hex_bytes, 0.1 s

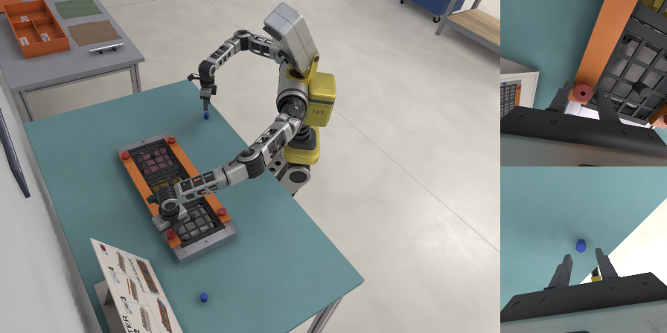R -99 1189 1506, 0 100 0, 11 0 99, 44. L -169 1195 764, 0 100 0, 76 0 66, 46. Base. Camera 1267, 7 73 68, 100 -9 0

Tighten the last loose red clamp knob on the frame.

8008008008008008009A680080080080480056F951800800800
